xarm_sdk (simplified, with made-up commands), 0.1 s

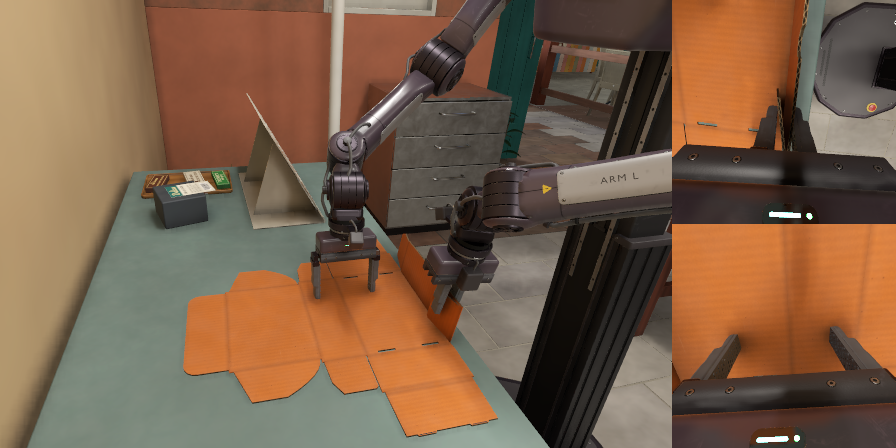R 472 -54 795, 0 8 -100, 100 1 0, 104. L 325 80 829, 10 -15 -98, -100 0 -10, 15. Base. Camera 694 659 1314, -24 -86 -45, -97 25 4
right.set_servo_cartesian([472.1, -54.3, 795.4, 179.9, -4.8, 90.4])
right.set_gripper_position(801)
left.set_servo_cartesian([325.2, 80.1, 829.0, -174.2, -8.8, -90.9])
left.set_gripper_position(116)
base.move(0.0, 0.0, 0.0)

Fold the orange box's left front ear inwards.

right.set_servo_cartesian([471.1, -55.9, 784.8, 179.0, -5.1, 90.3])
right.set_gripper_position(804)
left.set_servo_cartesian([324.1, 80.6, 828.7, -174.9, -8.8, -91.1])
left.set_gripper_position(196)
base.move(-0.1, 0.1, 0.0)
